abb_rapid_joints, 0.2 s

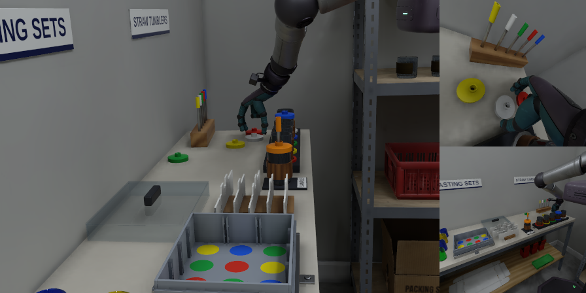R joints -11 109 -64 85 148 43 -70, 529 -301 36, 0 0 -100, 80 -60 0, 68, tips 15 5 124, 23 88 125, 6 88 126, -10 40 66, -21 39 60. Torso joints 899. Base. Camera 373 1251 385, 16 -95 -25, -99 -16 -5
MoveAbsJ [-11.3,109.1,-64.0,84.6,147.9,43.0,-69.9], vmax, fine, tool0;
g_MoveTo 68.2;
Set_thumb [15.1,4.8,124.3];
Set_index [23.4,88.0,125.4];
Set_middle [6.4,88.0,125.7];
Set_ring [-9.6,39.7,66.2];
Set_little [-21.4,38.8,59.8];
Set_torso [898.8];
Set_base [0.0,0.0,0.0];

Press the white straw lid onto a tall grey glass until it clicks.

MoveAbsJ [-10.8,110.8,-63.4,82.6,149.4,41.8,-70.4], vmax, fine, tool0;
g_MoveTo 59.5;
Set_thumb [15.1,9.8,124.3];
Set_index [23.4,83.1,125.4];
Set_middle [6.4,83.1,125.7];
Set_ring [-9.7,39.8,66.3];
Set_little [-21.3,38.7,59.8];
Set_base [0.0,0.1,0.0];
